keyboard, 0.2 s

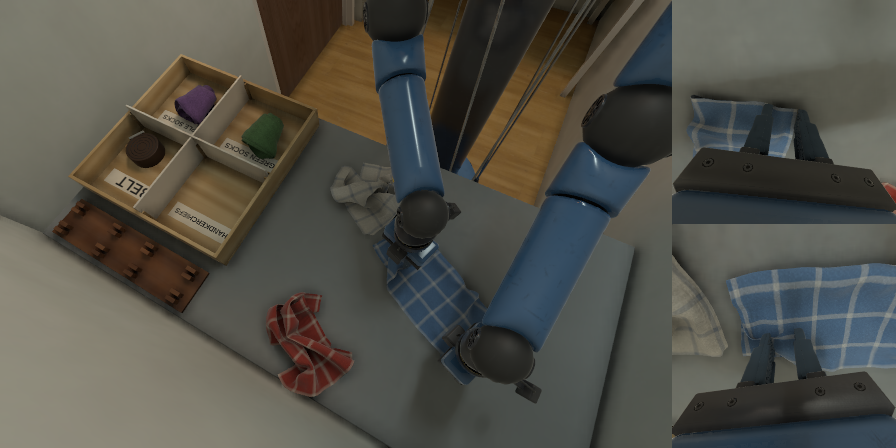R 113 702 207, 0 100 0, 68 0 -74, 28. L 200 704 12, 2 100 2, -76 3 -65, 30. Base. Camera 731, -4 93 37, 100 4 0

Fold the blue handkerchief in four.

R> f9 L> f10
